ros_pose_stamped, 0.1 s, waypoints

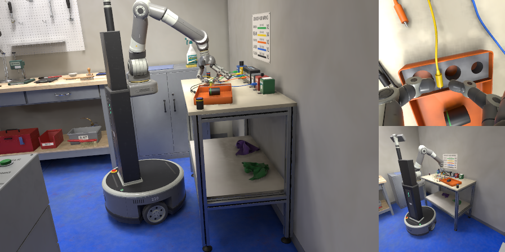R 459 -280 922, 15 -6 -99, 75 -65 15, 23, tips 0 -24 158, 30 125 157, 0 22 160, -30 125 157. Base. Camera -406 -2128 1274, 33 89 -30, 93 -37 -8
pose: {position: {x: 0.4585, y: -0.2797, z: 0.9219}, orientation: {x: 0.905, y: 0.417, z: 0.056, w: 0.058}}
gripper: {position: 0.0226}
thumb: {thumb_x: 0.0000, thumb_y: -0.0239, thumb_z: 0.1582}
index: {index_x: 0.0303, index_y: 0.1250, index_z: 0.1566}
middle: {middle_x: 0.0000, middle_y: 0.0220, middle_z: 0.1605}
ring: {ring_x: -0.0303, ring_y: 0.1250, ring_z: 0.1568}
base: {forward: 0.0000, left: 0.0000, turn_left: 0.000}

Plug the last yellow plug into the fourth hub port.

pose: {position: {x: 0.4590, y: -0.2798, z: 0.9070}, orientation: {x: 0.905, y: 0.418, z: 0.058, w: 0.059}}
gripper: {position: 0.0235}
thumb: {thumb_x: 0.0000, thumb_y: -0.0247, thumb_z: 0.1583}
index: {index_x: 0.0303, index_y: 0.1254, index_z: 0.1558}
middle: {middle_x: 0.0000, middle_y: 0.0224, middle_z: 0.1604}
ring: {ring_x: -0.0303, ring_y: 0.1255, ring_z: 0.1563}
base: {forward: 0.0003, left: 0.0000, turn_left: 0.001}
